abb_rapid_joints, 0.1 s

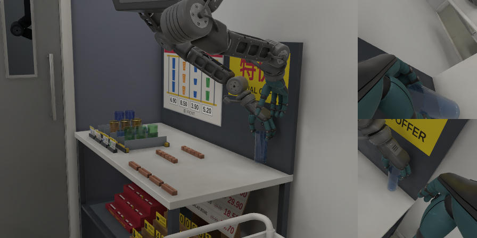R joints -58 2 17 138 33 -54 -11, 194 -284 270, -13 21 -97, 99 -2 -14, 96, tips 15 -12 123, 21 106 124, 4 106 125, -13 107 122. L joints 46 0 -105 61 52 -21 -21, 382 -172 135, 24 -2 -97, 7 100 0, 45, tips 15 -15 124, 24 -75 125, 7 -75 125, -10 -41 60. Torso joints 725. Base. Camera -1003 -910 519, 75 63 -20, 65 -76 1
T_ROB_R: MoveAbsJ [-58.3,2.3,17.1,137.9,32.5,-54.4,-10.6], vmax, fine, tool0;
T_ROB_R: g_MoveTo 96.0;
T_ROB_R: Set_thumb [15.0,-12.0,123.1];
T_ROB_R: Set_index [21.1,105.7,124.2];
T_ROB_R: Set_middle [4.0,106.3,125.3];
T_ROB_R: Set_ring [-12.5,106.7,121.6];
T_ROB_L: MoveAbsJ [46.2,0.0,-104.9,61.2,52.3,-21.2,-20.7], vmax, fine, tool0;
T_ROB_L: g_MoveTo 45.1;
T_ROB_L: Set_thumb [15.0,-15.2,124.4];
T_ROB_L: Set_index [24.0,-75.3,125.4];
T_ROB_L: Set_middle [6.6,-75.4,125.1];
T_ROB_L: Set_ring [-10.2,-40.7,59.6];
Set_torso [724.8];
Set_base [0.0,0.0,0.0];

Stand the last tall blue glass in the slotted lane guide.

T_ROB_L: MoveAbsJ [46.5,0.5,-104.4,62.5,51.6,-22.1,-20.0], vmax, fine, tool0;
T_ROB_L: g_MoveTo 30.3;
T_ROB_L: Set_thumb [16.2,-33.8,121.6];
T_ROB_L: Set_index [22.8,-64.8,123.4];
T_ROB_L: Set_middle [6.4,-65.8,122.5];
T_ROB_L: Set_ring [-10.2,-41.7,56.6];
Set_base [0.1,0.2,0.0];
